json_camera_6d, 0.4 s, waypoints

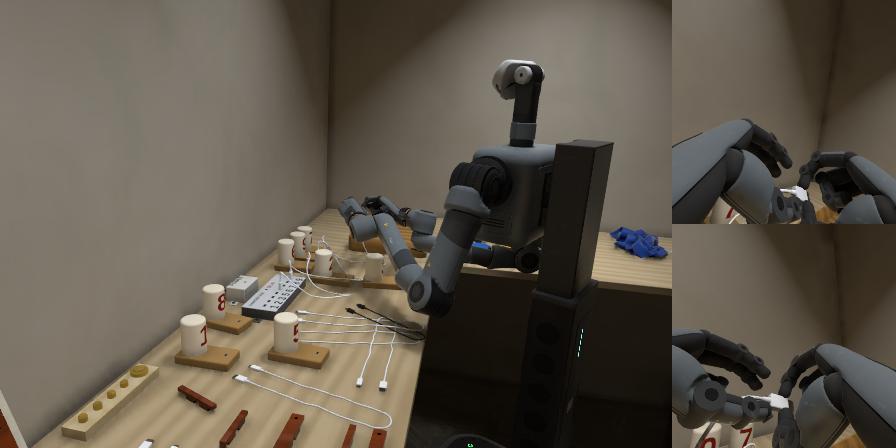R 95 -32 1756, -87 36 34, -17 -86 49, 3, tips 16 32 107, 25 58 109, 6 45 64, -14 43 56. L 81 -43 1720, 31 13 94, 66 68 -31, 34, tips 17 -22 123, 26 -72 125, 6 -72 125, -13 -40 66. Base. Camera 607, 3 -96 -26
{"right": {"position": [0.095, -0.032, 1.756], "rotation": [-0.465, -0.365, -0.807, -0.169, -0.858, 0.486], "gripper": 0.003, "thumb": [0.016, 0.032, 0.107], "index": [0.025, 0.058, 0.109], "middle": [0.006, 0.045, 0.064], "ring": [-0.014, 0.043, 0.056]}, "left": {"position": [0.081, -0.043, 1.720], "rotation": [0.684, -0.719, -0.123, 0.662, 0.683, -0.308], "gripper": 0.034, "thumb": [0.017, -0.022, 0.123], "index": [0.026, -0.072, 0.125], "middle": [0.006, -0.072, 0.125], "ring": [-0.013, -0.040, 0.066]}, "base": [0.000, 0.000, 0.000]}

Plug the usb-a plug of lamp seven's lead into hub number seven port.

{"right": {"position": [0.095, -0.032, 1.756], "rotation": [-0.464, -0.364, -0.807, -0.170, -0.858, 0.485], "gripper": 0.000, "thumb": [0.018, 0.042, 0.103], "index": [0.024, 0.047, 0.103], "middle": [0.006, 0.045, 0.064], "ring": [-0.013, 0.043, 0.056]}, "left": {"position": [0.081, -0.041, 1.721], "rotation": [0.684, -0.719, -0.122, 0.662, 0.683, -0.309], "gripper": 0.034, "thumb": [0.017, -0.021, 0.123], "index": [0.025, -0.072, 0.125], "middle": [0.006, -0.072, 0.125], "ring": [-0.013, -0.040, 0.067]}, "base": [0.000, 0.000, 0.000]}
